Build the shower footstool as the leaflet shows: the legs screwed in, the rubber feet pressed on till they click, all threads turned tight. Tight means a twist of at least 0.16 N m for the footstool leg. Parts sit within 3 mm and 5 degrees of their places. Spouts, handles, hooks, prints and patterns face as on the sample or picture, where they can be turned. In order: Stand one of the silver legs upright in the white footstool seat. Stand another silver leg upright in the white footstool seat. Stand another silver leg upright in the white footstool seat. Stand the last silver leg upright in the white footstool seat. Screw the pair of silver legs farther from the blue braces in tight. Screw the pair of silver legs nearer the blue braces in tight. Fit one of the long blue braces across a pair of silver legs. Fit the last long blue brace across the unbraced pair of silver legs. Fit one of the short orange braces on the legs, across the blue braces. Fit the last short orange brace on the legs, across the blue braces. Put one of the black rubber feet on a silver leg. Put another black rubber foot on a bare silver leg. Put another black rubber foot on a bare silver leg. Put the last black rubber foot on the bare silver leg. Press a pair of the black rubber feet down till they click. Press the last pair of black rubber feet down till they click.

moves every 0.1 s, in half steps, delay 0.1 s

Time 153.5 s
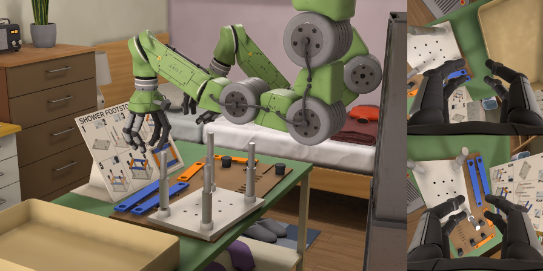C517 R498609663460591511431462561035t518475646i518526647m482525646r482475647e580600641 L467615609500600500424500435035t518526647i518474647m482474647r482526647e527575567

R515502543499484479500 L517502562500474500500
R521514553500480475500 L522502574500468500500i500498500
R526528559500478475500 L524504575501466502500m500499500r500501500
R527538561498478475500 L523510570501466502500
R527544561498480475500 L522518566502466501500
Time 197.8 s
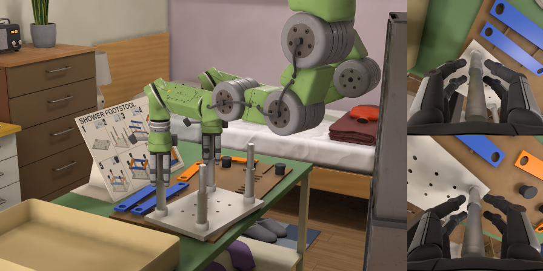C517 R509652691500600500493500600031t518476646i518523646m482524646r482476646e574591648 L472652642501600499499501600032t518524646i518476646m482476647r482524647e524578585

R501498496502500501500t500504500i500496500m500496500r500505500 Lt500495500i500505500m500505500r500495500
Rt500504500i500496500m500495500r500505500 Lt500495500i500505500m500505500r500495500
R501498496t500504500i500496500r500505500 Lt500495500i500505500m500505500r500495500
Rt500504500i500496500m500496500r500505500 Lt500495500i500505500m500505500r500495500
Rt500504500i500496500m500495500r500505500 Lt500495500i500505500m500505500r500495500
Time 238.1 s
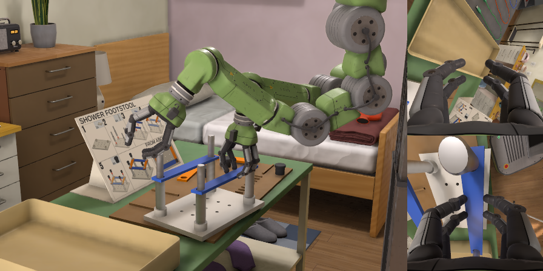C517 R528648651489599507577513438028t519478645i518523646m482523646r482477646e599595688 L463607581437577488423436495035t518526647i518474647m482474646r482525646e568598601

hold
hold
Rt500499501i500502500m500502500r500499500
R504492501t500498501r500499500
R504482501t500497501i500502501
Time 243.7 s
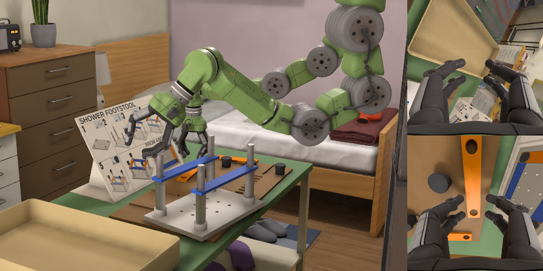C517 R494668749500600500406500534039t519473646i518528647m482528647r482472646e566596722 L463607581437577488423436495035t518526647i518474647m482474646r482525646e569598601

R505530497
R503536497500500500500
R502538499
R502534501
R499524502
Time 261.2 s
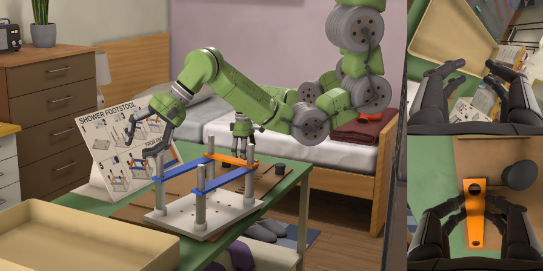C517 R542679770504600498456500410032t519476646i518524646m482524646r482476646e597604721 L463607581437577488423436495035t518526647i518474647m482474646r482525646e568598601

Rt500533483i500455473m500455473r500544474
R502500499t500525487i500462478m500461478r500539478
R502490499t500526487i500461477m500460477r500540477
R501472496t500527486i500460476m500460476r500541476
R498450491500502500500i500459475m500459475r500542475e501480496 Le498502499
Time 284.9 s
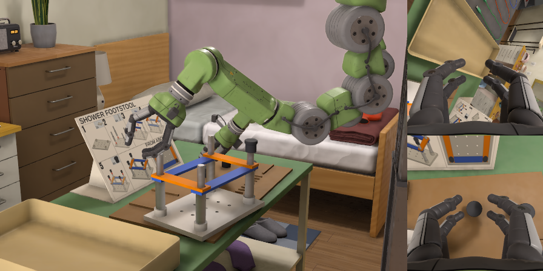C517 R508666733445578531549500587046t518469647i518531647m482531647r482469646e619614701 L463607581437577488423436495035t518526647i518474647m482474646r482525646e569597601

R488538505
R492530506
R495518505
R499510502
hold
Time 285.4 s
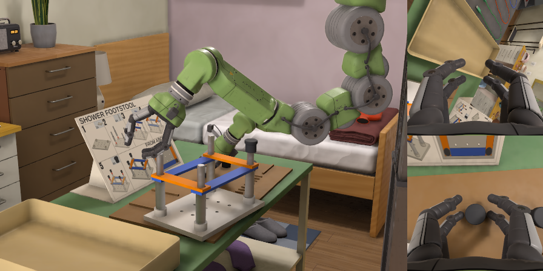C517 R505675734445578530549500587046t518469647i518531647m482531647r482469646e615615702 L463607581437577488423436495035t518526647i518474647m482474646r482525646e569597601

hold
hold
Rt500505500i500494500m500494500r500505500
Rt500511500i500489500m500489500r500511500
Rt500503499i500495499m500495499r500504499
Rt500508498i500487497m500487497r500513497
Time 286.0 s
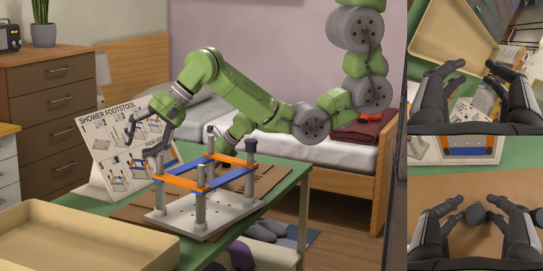C517 R505675734445578530549500587037t518474647i518527647m482527647r482473646e615615702 L463607581437577488423436495035t518526647i518474647m482474646r482525646e569597601

Rt500503500i500497500m500497500r500503500
Rt500504499i500495499m500495499r500505499
Rt500507498i500490497m500487496r500513496
Rt500513495i500481492m500477491r500522491
Ri500482492m500477491r500523491
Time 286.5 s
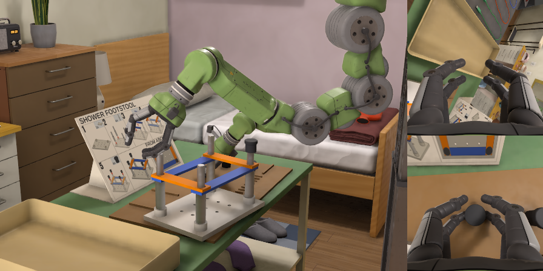C517 R505675734445578530549500587022t518480645i518519645m482522646r482478646e615615702 L463607581437577488423436495035t518526647i518474647m482474646r482525646e569597601

Ri500489496m500479492r500521492
R502494501t500490505i500516507m500500501r500501501
R502484501r500500502
R503466497501498498500m500500502
R502446492501496498500
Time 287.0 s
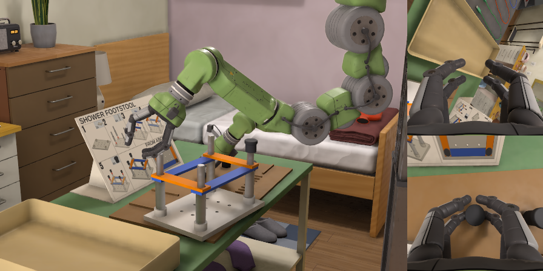C517 R505674734445578530549500587014t518484645i518513645m482521646r482478647e615615702 L463607581437577488423436495035t518526647i518474647m482474646r482525646e569597601

R502428484500492500500r500503499
R501414471498488499500m500497499r500503499
R503408459499484498500r500504499
R503406449499480498500m500496499
R504404445499476498500m500496499r500504499
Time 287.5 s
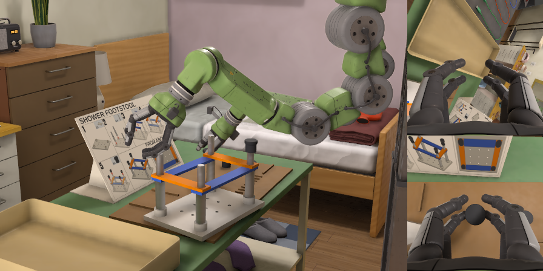C517 R505657730443578526542500591023t518480647i518520647m482522648r482478647e617612701 L463607581437577488423436495035t518526647i518474647m482474646r482525646e569597601

R502402445499476498500m500495499
R503404443498476499500m500495498r500505498
R502408436500476500500
R504416431499474502500m500494498
R504428422499474502500r500506498
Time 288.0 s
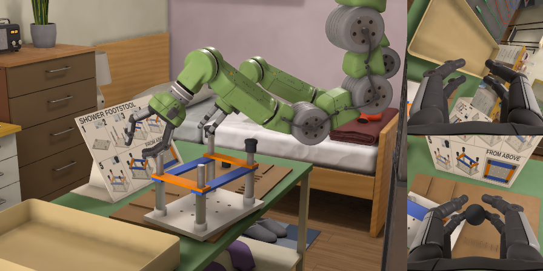C517 R506632714440579514523500597023t518480647i518520647m482522647r482478647e616607701 L463607581437577488423436495035t518526647i518474647m482474646r482525646e569597601

R505448419499476502500
R505474421499478502500m500494498
R504496439498484501500m500493498
R502508463498490501500r500507498
R502510484
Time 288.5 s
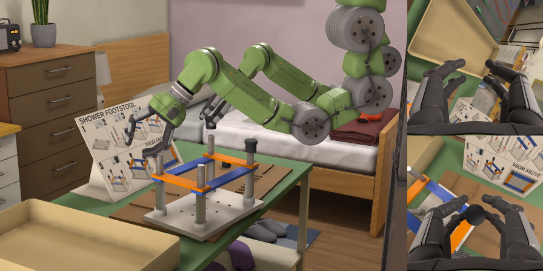C517 R506619694437578501502500600023t518480647i518520647m482522647r482479647e614604700 L463607581437577488423436495035t518526647i518474647m482474646r482525646e569597601

Rm500493498
R502500501
Rm500492498r500508498
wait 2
R504500501m500492498
R504504501r500509498
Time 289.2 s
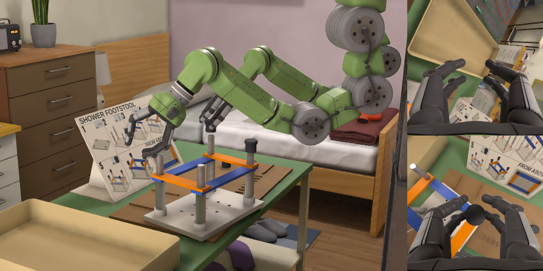C517 R506621690437578499499501600023t518480647i518520647m482521647r482479647e615605700 L463607581437577488423436495035t518526647i518474647m482474646r482525646e569597601

R504510501m500491498
R504512501
R504514501499500502500m500491497
R502516501
R502518501r500510497
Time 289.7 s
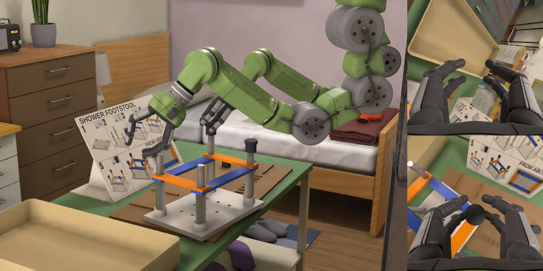C517 R506623690437577499499501600023t518480647i518520647m482521647r482479647e616606700 L463607581437577488423436495035t518526647i518474647m482474646r482525646e569597601

R502518501m500490497
R504520501
R502516501
R502514501r500511496
R502508501m500489497
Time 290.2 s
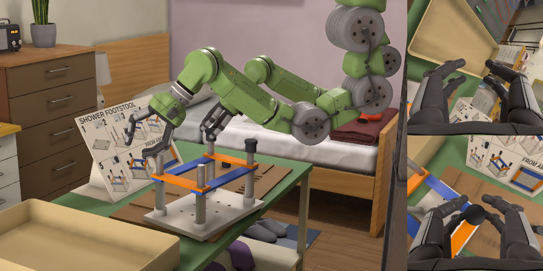C517 R506628690437577499499501600023t518480647i518520647m482521647r482479647e618607700 L463607581437577488423436495035t518526647i518474647m482474646r482525646e569597601

hold
R502500501r500511496
Rr500512496
Rm500488496
Rt500497500i500503500m500491497r500509497
Rt500491500i500508500m500497497r500503497
Rt500489500i500511500m500501498r500498498
Rm500503498r500497498
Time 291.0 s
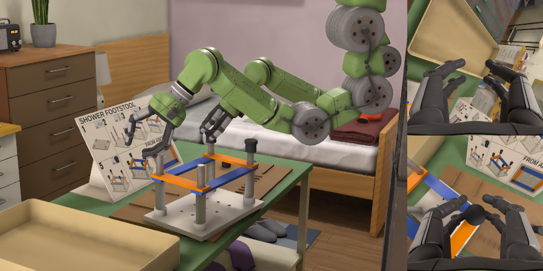C517 R506630690437577499499501600029t518477647i518522647m482522646r482478646e618607700 L463607581437577488423436495035t518526647i518474647m482474646r482525646e569597601

Rm500504499r500496499
Rm500505500r500494500
R504496501m500506502r500494502
R510490503m500505502r500495502
R515482504
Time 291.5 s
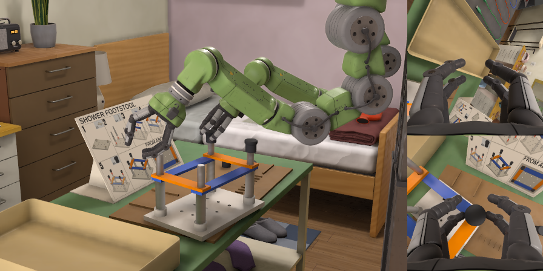C517 R506629690437577499499501600046t518469647i518531647m482528645r482472645e618607700 L463607581437577488423436495035t518526647i518474647m482474646r482525646e569597601

R520468510
R520454520501502498500m500501500r500499500
R506446539499506496500
R490446560498510493500
R477452577498512493500
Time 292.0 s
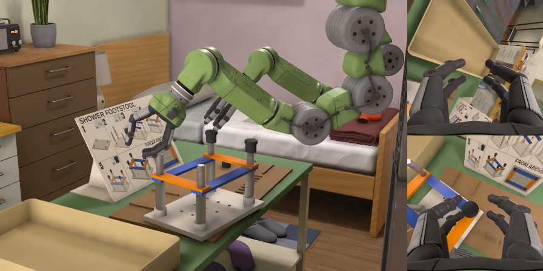C517 R510622693437578499500501600046t518469647i518531647m482531647r482469646e618605701 L463607581437577488423436495035t518526647i518474647m482474646r482525646e569597601

R472460588498512491500
R479466596498512491500
R488472598498512493500
R498482601498514493500
R509494600498514493500
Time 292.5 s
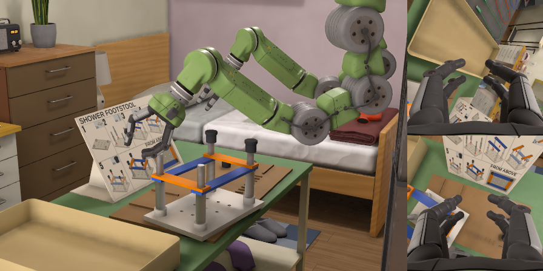C517 R504611716443582503510503599046t518469647i518531647m482531647r482469646e604599704 L463607581437577488423436495035t518526647i518474647m482474646r482525646e569597601

R516508595500514492500
R523526591500514492500
R526546581500516492500
R529564570500516492500
R532578552500516494500
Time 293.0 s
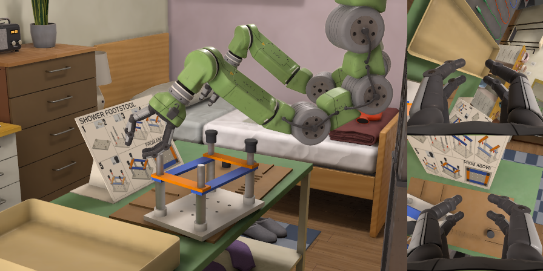C517 R508615743451587509524504597046t518469647i518531647m482531647r482469646e601597710 L463607581437577488423436495035t518526647i518474647m482474646r482525646e569597601

R533584540500514494500
R533590532502514494500
R532594527502514494500
R533596525502514494500
R531594523502514494500
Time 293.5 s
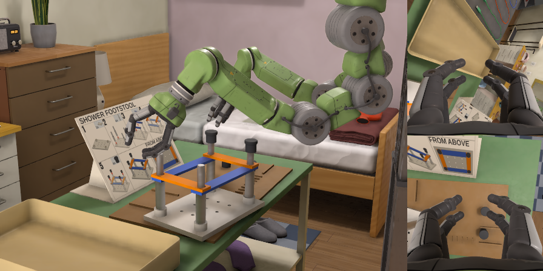C517 R516639755458589515537502593046t518469647i518531647m482531647r482469646e607604709 L463607581437577488423436495035t518526647i518474647m482474646r482525646e569597601

R531590523502512494500
R528582520499512496500
R523562516501510498500
R516540510501506498500
R509518505
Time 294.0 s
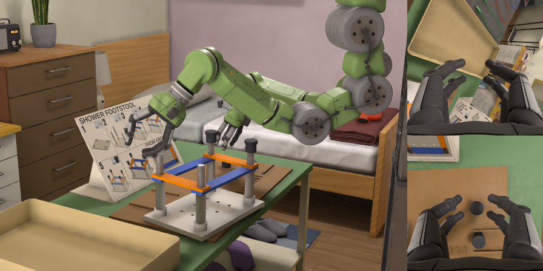C517 R523660760464591518547501589046t518469647i518531647m482531647r482469646e611609707 L463607581437577488423436495035t518526647i518474647m482474646r482525646e569597601

hold
hold
hold
hold
R500508500
R498518499
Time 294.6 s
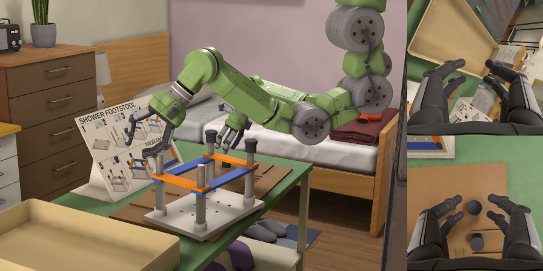C517 R524664761464591519548500588046t518469647i518531647m482531647r482469646e611610707 L463607581437577488423436495035t518526647i518474647m482474646r482525646e569597601

R494532498
R492540500502502501500
R493542502
R495536503
R498526501
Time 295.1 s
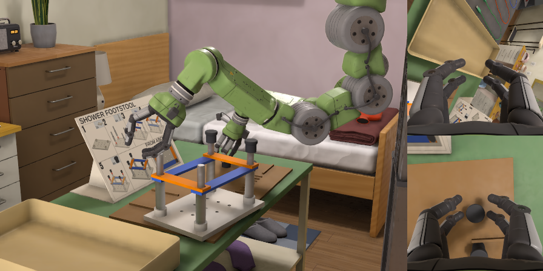C517 R522673761465591520549499587046t518469647i518531647m482531647r482469646e610612708 L463607581437577488423436495035t518526647i518474647m482474646r482525646e569597601

R499514502
R502506501
hold
hold
Rt500503500i500497500m500497500r500503500
Rt500509500i500491500m500492500r500508500
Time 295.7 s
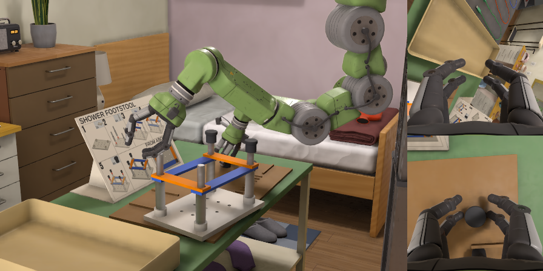C517 R522676761465591520549499587046t518469647i518531647m482531647r482469646e609612708 L463607581437577488423436495035t518526647i518474647m482474646r482525646e569597601

Rt500502500i500497500m500498500r500502500
Rt500507498i500489498m500489498r500511498
Rt500504500i500497500m500497500r500503500
Ri500495500m500496500r500504500
Rt500503501m500502501r500498501
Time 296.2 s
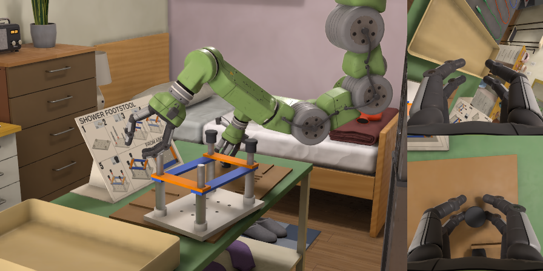C517 R522676761465591520549499587028t518478646i518522646m482523646r482477646e609612708 L463607581437577488423436495035t518526647i518474647m482474646r482525646e569597601

Rt500504499i500492498m500491498r500508498
Rt500510496i500484494m500482494r500518494
Rt500513494i500479491m500477491r500523491
Rt500508496i500487495m500481493r500519493
R502490501t500492503i500512505m500499501r500501501
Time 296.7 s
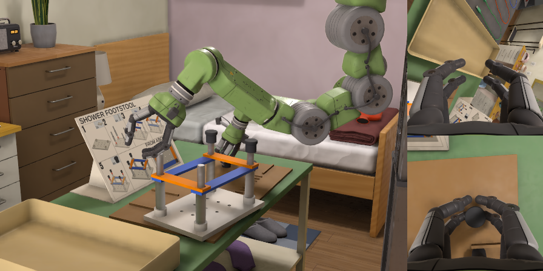C517 R522676761465591520549499587004t518488643i518508642m482521646r482479646e609612708 L463607581437577488423436495035t518526647i518474647m482474646r482525646e569597601

R502476499m500499501
R500458494500498500500
R496444484500496500500m500497500r500502501
R486432467500492500500r500503500
R479432447499490498500m500496499e493478496 Le498502499
